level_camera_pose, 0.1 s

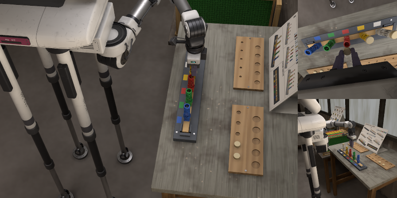R 86 1317 1184, 0 100 0, 15 0 99, 22. Base. Camera 2352, -6 78 62, 100 7 0
R522829546500600500515500599022 B500500500

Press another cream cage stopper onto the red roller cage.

R521830546500600500515500599013
